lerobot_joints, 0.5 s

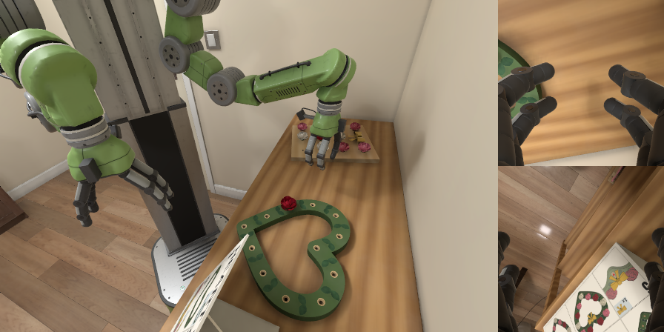R joints -16 -45 94 69 106 164 50, 388 -106 208, 0 0 -100, 31 95 0, 126, tips 18 -74 147, 18 74 147, -18 74 147, -18 -74 147. L joints 36 -29 74 62 52 -137 -54, 379 408 111, 0 -1 -100, -34 94 -1, 49, tips 18 33 146, 18 -32 147, -18 -32 146, -18 32 146. Torso joints 742. Base. Camera 789 -28 512, -73 34 -58, 48 87 -8
{"right_j1.pos": -16.3, "right_j2.pos": -44.8, "right_j3.pos": 94.3, "right_j4.pos": 68.8, "right_j5.pos": 105.6, "right_j6.pos": 164.3, "right_j7.pos": 49.9, "right_grip.pos": 100, "right_thumb_x.pos": 18.4, "right_thumb_y.pos": -73.8, "right_thumb_z.pos": 146.7, "right_index_x.pos": 18.4, "right_index_y.pos": 73.7, "right_index_z.pos": 146.7, "right_middle_x.pos": -18.4, "right_middle_y.pos": 73.7, "right_middle_z.pos": 146.7, "right_ring_x.pos": -18.4, "right_ring_y.pos": -73.7, "right_ring_z.pos": 146.7, "left_j1.pos": 35.5, "left_j2.pos": -29.0, "left_j3.pos": 74.3, "left_j4.pos": 61.6, "left_j5.pos": 52.3, "left_j6.pos": -136.8, "left_j7.pos": -53.7, "left_grip.pos": 39, "left_thumb_x.pos": 18.3, "left_thumb_y.pos": 32.8, "left_thumb_z.pos": 146.3, "left_index_x.pos": 18.4, "left_index_y.pos": -32.4, "left_index_z.pos": 146.5, "left_middle_x.pos": -18.4, "left_middle_y.pos": -32.3, "left_middle_z.pos": 146.5, "left_ring_x.pos": -18.4, "left_ring_y.pos": 32.2, "left_ring_z.pos": 146.3, "t1.pos": 742.4, "forward.pos": 0.0, "left.pos": 0.0, "turn_left.pos": 0.0}

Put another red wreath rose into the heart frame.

{"right_j1.pos": -16.4, "right_j2.pos": -44.8, "right_j3.pos": 94.3, "right_j4.pos": 68.8, "right_j5.pos": 105.6, "right_j6.pos": 164.3, "right_j7.pos": 49.9, "right_grip.pos": 100, "right_thumb_x.pos": 18.4, "right_thumb_y.pos": -73.8, "right_thumb_z.pos": 146.7, "right_index_x.pos": 18.4, "right_index_y.pos": 73.6, "right_index_z.pos": 146.7, "right_middle_x.pos": -18.4, "right_middle_y.pos": 73.6, "right_middle_z.pos": 146.7, "right_ring_x.pos": -18.4, "right_ring_y.pos": -73.6, "right_ring_z.pos": 146.7, "left_j1.pos": 54.0, "left_j2.pos": -23.1, "left_j3.pos": 69.7, "left_j4.pos": 60.9, "left_j5.pos": 52.2, "left_j6.pos": -137.5, "left_j7.pos": -71.9, "left_grip.pos": 39, "left_thumb_x.pos": 18.4, "left_thumb_y.pos": 32.9, "left_thumb_z.pos": 146.3, "left_index_x.pos": 18.4, "left_index_y.pos": -33.1, "left_index_z.pos": 146.2, "left_middle_x.pos": -18.4, "left_middle_y.pos": -33.0, "left_middle_z.pos": 146.4, "left_ring_x.pos": -18.4, "left_ring_y.pos": 32.7, "left_ring_z.pos": 146.1, "t1.pos": 742.4, "forward.pos": 0.1, "left.pos": -0.1, "turn_left.pos": 0.0}
